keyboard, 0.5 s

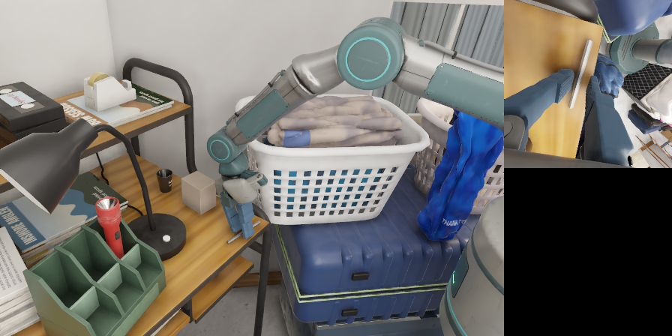R 24 667 753, 23 97 -12, 71 -25 -66, 25. Camera 685, 3 53 85, 100 -6 0

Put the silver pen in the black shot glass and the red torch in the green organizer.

> d13 f3 s7 q6
